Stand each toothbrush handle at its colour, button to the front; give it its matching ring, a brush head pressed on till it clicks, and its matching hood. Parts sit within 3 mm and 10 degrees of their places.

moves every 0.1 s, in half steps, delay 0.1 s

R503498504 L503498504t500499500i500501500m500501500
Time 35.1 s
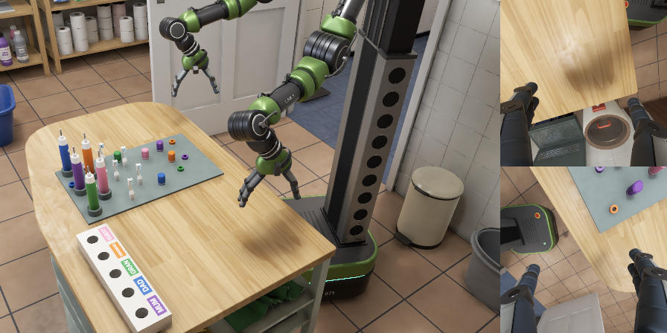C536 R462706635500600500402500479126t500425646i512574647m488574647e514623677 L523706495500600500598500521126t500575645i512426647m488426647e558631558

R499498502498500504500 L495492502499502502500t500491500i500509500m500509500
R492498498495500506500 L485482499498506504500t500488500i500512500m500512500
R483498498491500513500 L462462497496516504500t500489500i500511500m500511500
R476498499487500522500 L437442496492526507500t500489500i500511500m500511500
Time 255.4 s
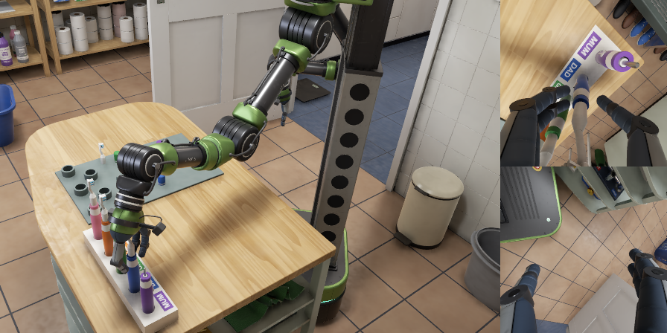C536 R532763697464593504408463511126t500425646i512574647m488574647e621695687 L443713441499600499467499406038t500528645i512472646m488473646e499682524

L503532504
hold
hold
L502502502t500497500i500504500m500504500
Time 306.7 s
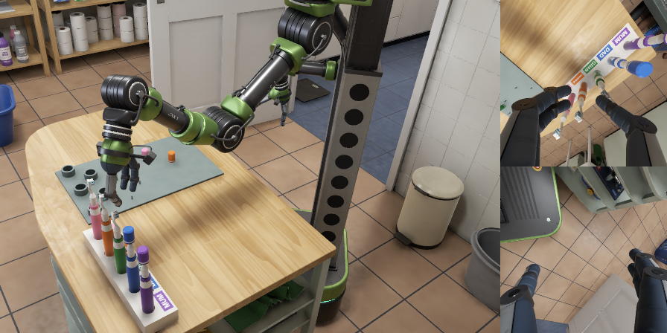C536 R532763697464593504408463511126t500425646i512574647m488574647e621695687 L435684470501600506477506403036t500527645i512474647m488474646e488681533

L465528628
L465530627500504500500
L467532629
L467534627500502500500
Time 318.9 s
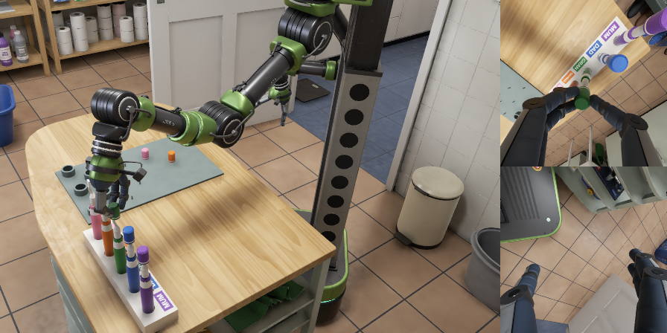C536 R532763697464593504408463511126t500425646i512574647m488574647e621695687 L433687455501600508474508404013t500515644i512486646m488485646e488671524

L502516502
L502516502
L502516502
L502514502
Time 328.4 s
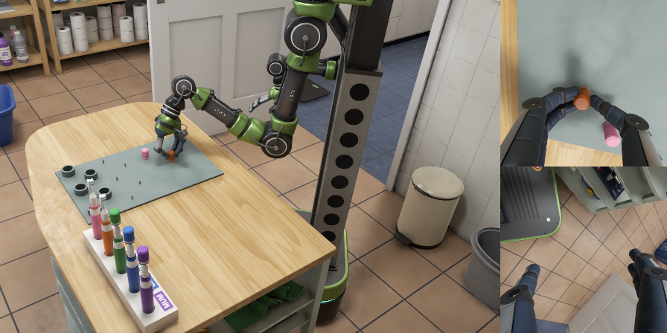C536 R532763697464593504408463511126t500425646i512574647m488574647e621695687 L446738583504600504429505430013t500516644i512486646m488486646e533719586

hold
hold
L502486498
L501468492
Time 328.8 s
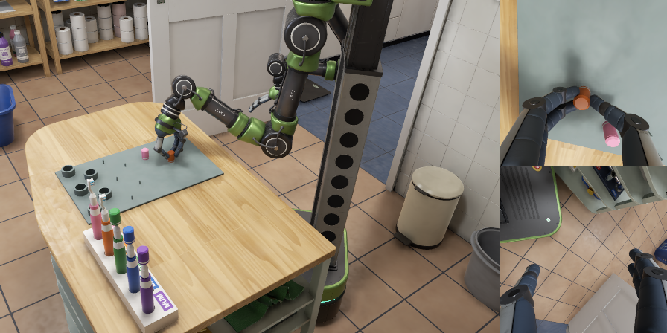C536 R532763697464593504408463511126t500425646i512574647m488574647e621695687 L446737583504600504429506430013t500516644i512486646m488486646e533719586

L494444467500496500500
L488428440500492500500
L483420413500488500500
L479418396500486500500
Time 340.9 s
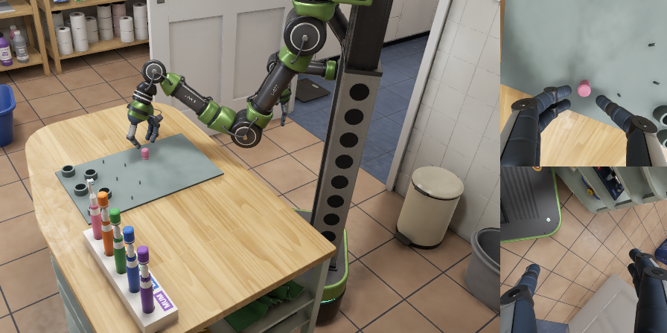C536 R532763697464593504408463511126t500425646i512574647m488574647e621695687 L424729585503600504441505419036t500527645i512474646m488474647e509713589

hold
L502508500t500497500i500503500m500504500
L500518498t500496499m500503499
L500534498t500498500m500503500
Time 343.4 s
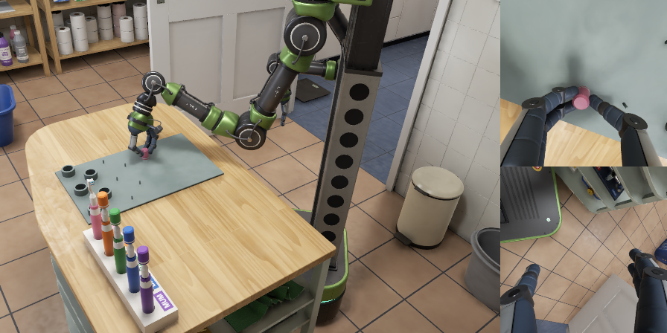C536 R532763697464593504408463511126t500425646i512574647m488574647e621695687 L424738585503600504441505419013t500515644i512485646m488484646e512714588

hold
L502484498
L501468492
L498442469500498500500
L493424443500494500500
L491412414500492498500
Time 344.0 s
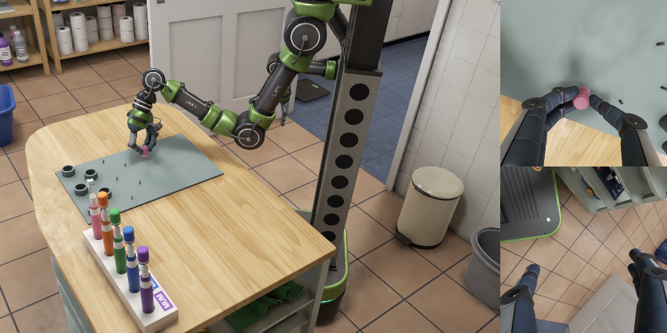C536 R532763697464593504408463511126t500425646i512574647m488574647e621695687 L424732582503600504442505419013t500515644i512485646m488484646e509713587

L489412398500490498500
L489414388500488498500
L487416383500488500500
L487418381500488500500
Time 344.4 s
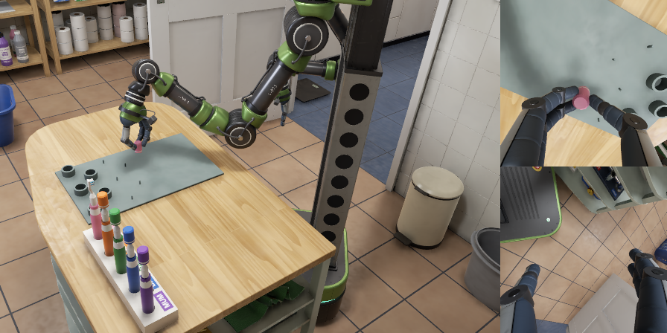C536 R532763697464593504408463511126t500425646i512574647m488574647e621695687 L421716563503600505447506415013t500515644i512485646m488484646e499708581

L487422381500488500500
L487424381500488500500
L488426379500488500500
L488426377500486500500
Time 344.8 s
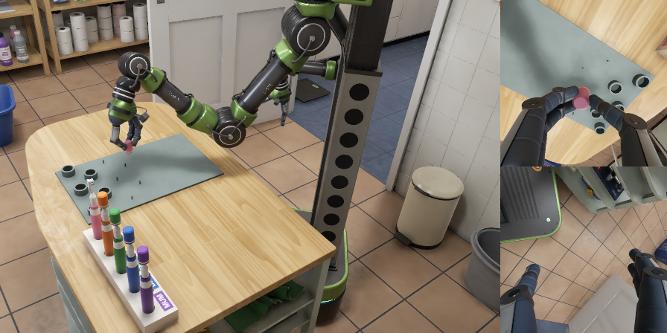C536 R532763697464593504408463511126t500425646i512574647m488574647e621695687 L419703543503600506453507412013t500515644i512485646m488484646e490701571

L488428377500486500500
L488430377500486500500
L488432377500488500500
L488434375498488500500
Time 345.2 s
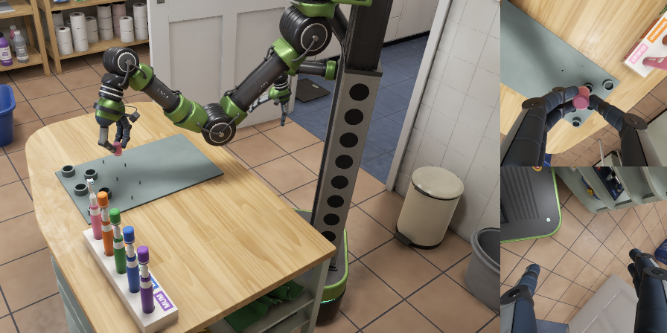C536 R532763697464593504408463511126t500425646i512574647m488574647e621695687 L417693524503600507460507409013t500515644i512485646m488484646e482691559

L489436373498488500500
L487438371498486500500t500486494
L487442373500486500500
L488452379500486500500
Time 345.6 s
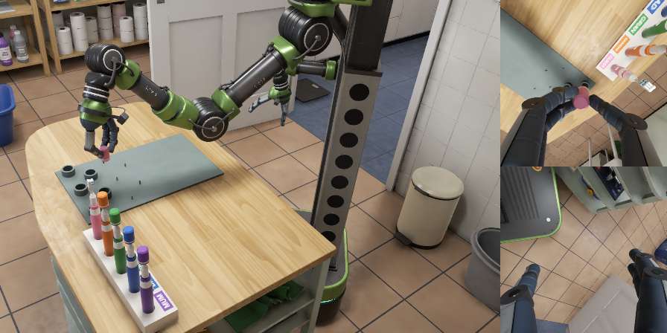C536 R532763697464593504408463511126t500425646i512574647m488574647e621695687 L414683503504600507467508406013t500515644i512485646m488484646e476678546

L490464392500488500500
L493484416
L495502445498494502500
L497512473
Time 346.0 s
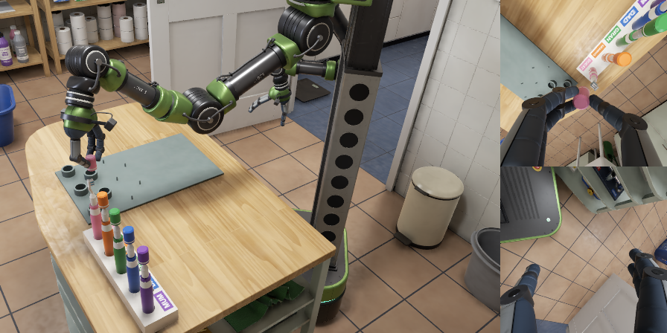C536 R532763697464593504408463511126t500425646i512574647m488574647e621695687 L412678485504600508473509404013t500515644i512485646m488484646e475668537

L501512490
L502506498500500500500
hold
hold
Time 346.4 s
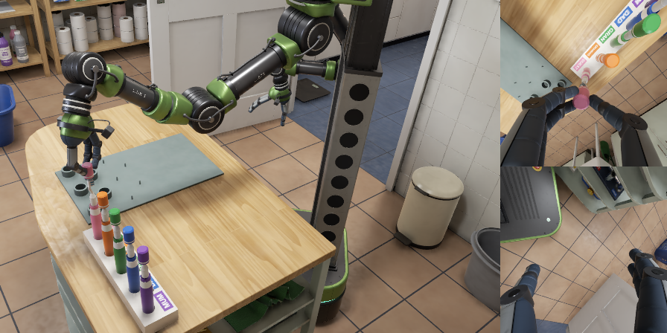C536 R532763697464593504408463511126t500425646i512574647m488574647e621695687 L412680482503600507474508404013t500515644i512485646m488484646e475668537

L502498502
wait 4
L503496504
hold
hold
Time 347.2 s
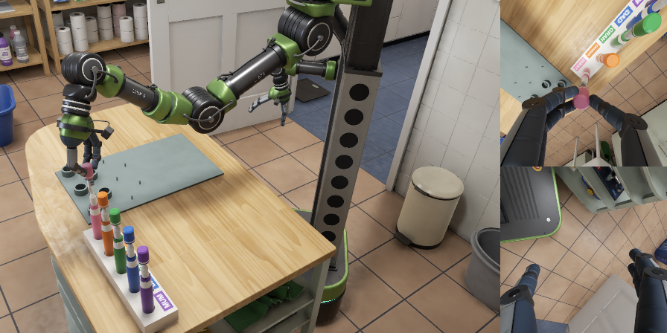C536 R532763697464593504408463511126t500425646i512574647m488574647e621695687 L412680483503600507474508404013t500515644i512485646m488484646e475668537

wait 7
L504498503
L504500501
L504504501502500500500t500487495i500515494m500514495
L504508501
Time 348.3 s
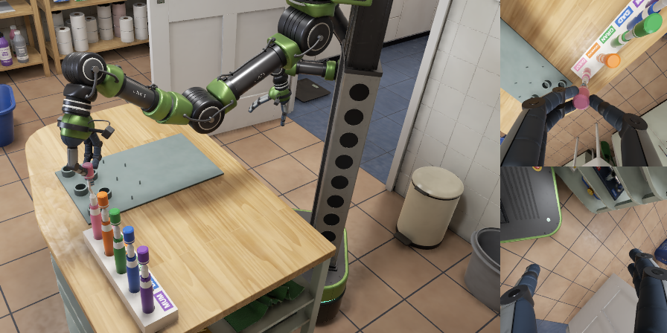C536 R532763697464593504408463511126t500425646i512574647m488574647e621695687 L412680483503600508474508404013t500515644i512485646m488484646e475668537

L504510501
L504512503
L502512502
L502512502
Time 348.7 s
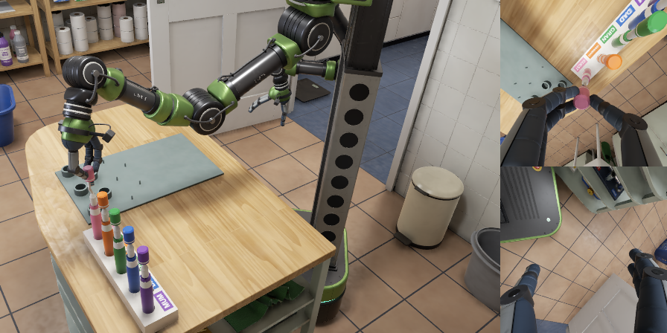C536 R532763697464593504408463511126t500425646i512574647m488574647e621695687 L412683482503600508474509404013t500515645i512485646m488485646e476669537

L502510502
L504512503
L504512503
L502514502
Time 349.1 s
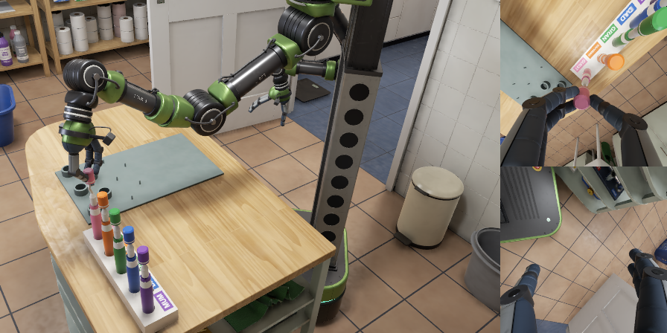C536 R532763697464593504408463511126t500425646i512574647m488574647e621695687 L412684483503600508474509404013t500515645i512485646m488485646e476671538

L502516502
L502516502
L504516503
L504514501
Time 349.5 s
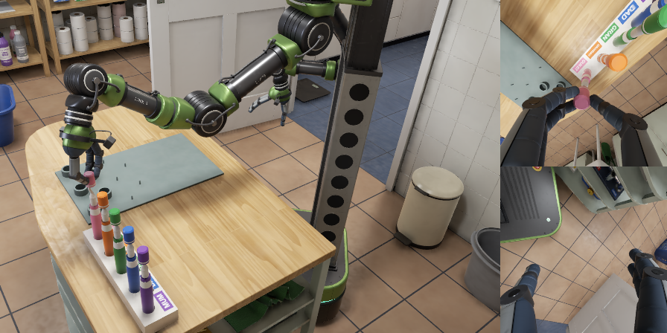C536 R532763697464593504408463511126t500425646i512574647m488574647e621695687 L412687483503600508474509404013t500515645i512486646m488485646e477672538

L502514500
L502514500
L502514502
L504514503
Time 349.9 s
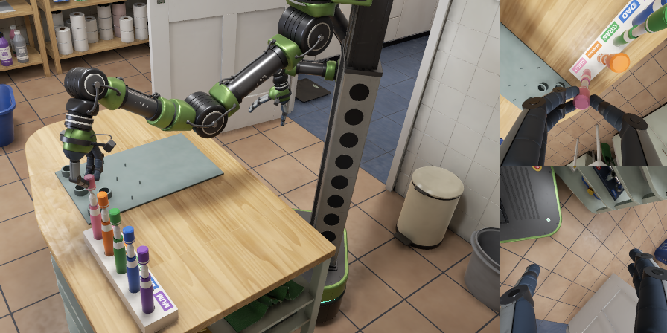C536 R532763697464593504408463511126t500425646i512574647m488574647e621695687 L412689482503600508474509404013t500515645i512486646m488485646e477673538

L504510503
hold
hold
L502502502
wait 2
L504500503t500492497i500508497m500507497
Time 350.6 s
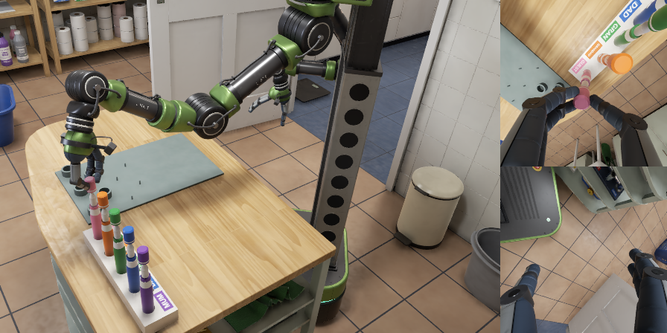C536 R532763697464593504408463511126t500425646i512574647m488574647e621695687 L412690483503600508474509404014t500516645i512485646m488485646e478673538

L504498503t500499500i500501500m500501500
Lt500501500i500499500m500499500
Lt500502500i500498500m500498500
L502498502t500503500i500497500m500496500
Lt500507500i500493500m500493500
Lt500509500i500490500m500490500
Li500493500m500494500
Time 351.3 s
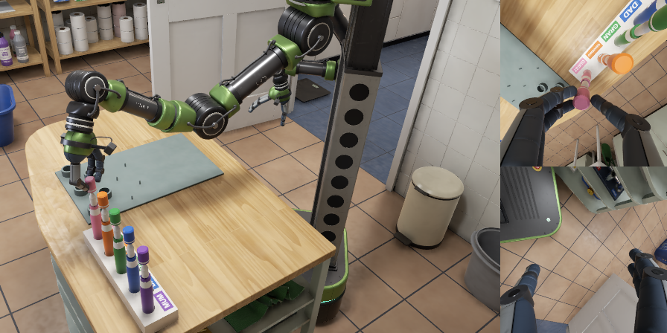C536 R532763697464593504408463511126t500425646i512574647m488574647e621695687 L412691483503600508474509404026t500522645i512479646m488479646e478673538

hold
L504494501t500501500
L504484501
L502470502
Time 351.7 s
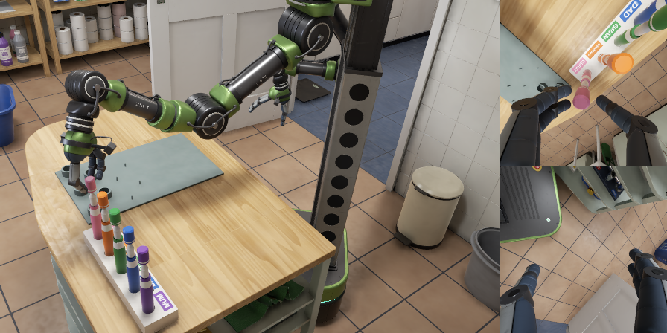C536 R532763697464593504408463511126t500425646i512574647m488574647e621695687 L412690483503600508474509404036t500527645i512474646m488474646e478673538

L500448514498502500500
L498432532498504502500
L492428563496508501500
L488434593496512501500
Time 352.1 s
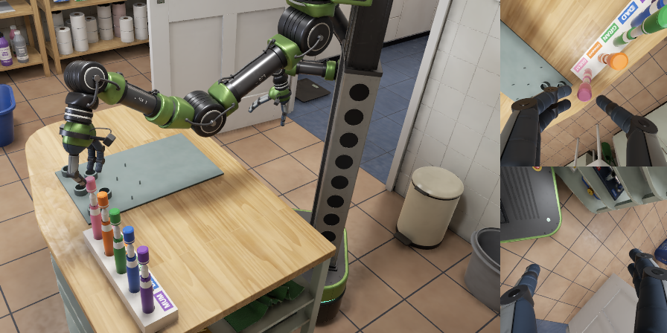C536 R532763697464593504408463511126t500425646i512574647m488574647e621695687 L411680486503600507472507404036t500527645i512474646m488474646e475671539

L483448617496516501500
L481458625496518501500t500505500i500495500m500495500
L481470629496518503500t500513500i500487500m500487500
L481478631496518503500t500516500i500484500m500484500
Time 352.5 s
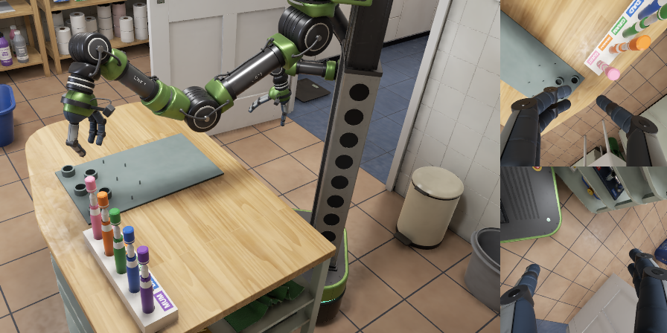C536 R532763697464593504408463511126t500425646i512574647m488574647e621695687 L408673506502600504463504407046t500532645i512469647m488469647e471673549

L481488631496518503500
L481496627496516501500
L483510615498516502500
L487520597498512502500
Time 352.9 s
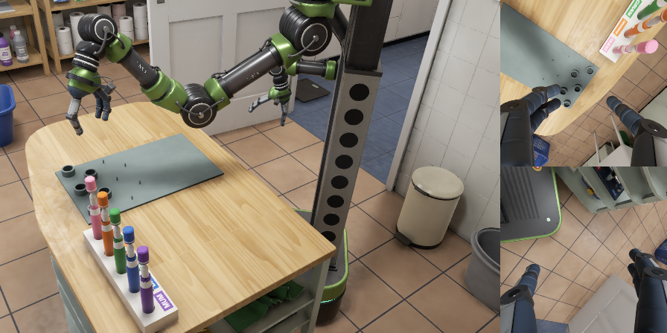C536 R532763697464593504408463511126t500425646i512574647m488574647e621695687 L404672527501600501454501411069t500544645i512458647m488458646e470678561

L491526569498510502500
L496528544
L499522520
L501514508
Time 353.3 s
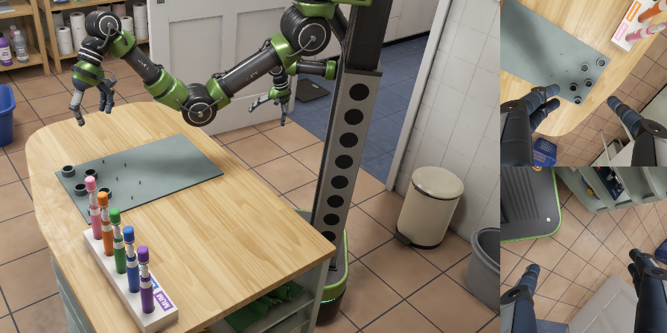C536 R532763697464593504408463511126t500425646i512574647m488574647e621695687 L403677537500600499450500414069t500544645i512457647m488458646e471682567

L502506502
hold
hold
hold
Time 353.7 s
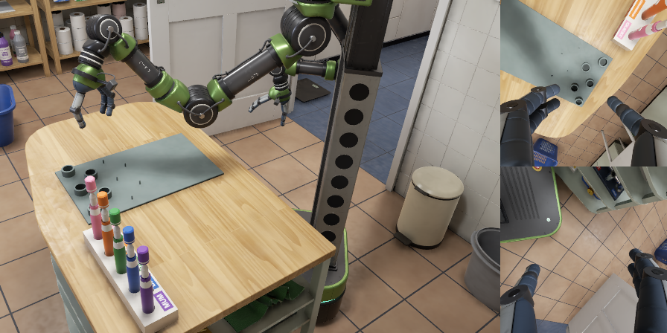C536 R532763697464593504408463511126t500425646i512574647m488574647e621695687 L403678537500600500450500414069t500544645i512457647m488458646e471683567

hold
hold
L502498500
hold
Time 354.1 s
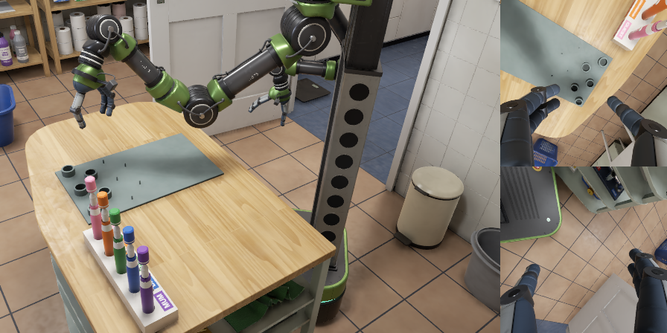C536 R532763697464593504408463511126t500425646i512574647m488574647e621695687 L403678537500600500450500414069t500544645i512457647m488458646e471683567

hold
hold
L502498500
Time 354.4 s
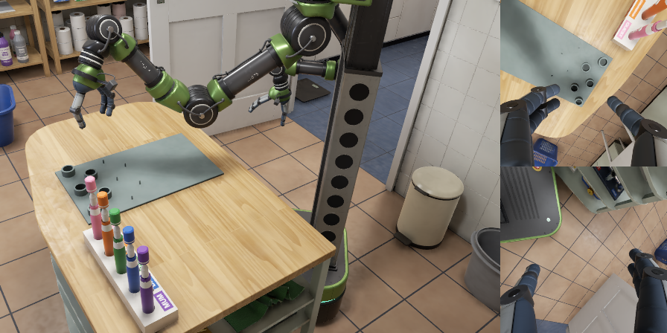C536 R532763697464593504408463511126t500425646i512574647m488574647e621695687 L403678537500600500450500414069t500544645i512457647m488458646e471683567

done
